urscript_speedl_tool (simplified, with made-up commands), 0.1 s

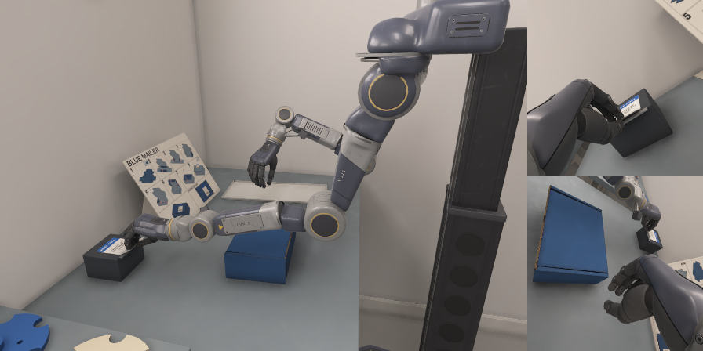R -3 425 1079, -3 100 2, -66 0 -75, 15, tips 15 32 125, 21 62 125, 4 62 125, -12 63 122, -28 65 109. L -366 494 821, -63 76 15, 74 65 -19, 0, tips 15 -41 123, 21 -52 125, 4 -53 124, -13 -51 122, -28 -52 109. Base. Camera 1388, -1 35 94, 100 3 0

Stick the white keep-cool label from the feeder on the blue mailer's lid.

right: speedl(in_tool([0.000, 0.000, 0.000, 0.00, 0.00, 0.00]), a=5)
right: rq_move(214)
right: set_thumb([0.000, 0.000, 0.000])
right: set_index([0.000, 0.000, 0.000])
right: set_middle([0.000, 0.000, 0.000])
right: set_ring([0.000, 0.000, 0.000])
right: set_little([0.000, 0.000, 0.000])
left: speedl(in_tool([0.001, -0.065, -0.061, 0.00, 0.00, 0.00]), a=5)
left: rq_move(255)
left: set_thumb([0.001, -0.013, -0.011])
left: set_index([0.000, 0.000, 0.000])
left: set_middle([0.000, 0.000, 0.000])
left: set_ring([0.000, 0.000, 0.000])
left: set_little([0.000, 0.000, 0.000])
set_base([0.000, 0.000, 0.00])
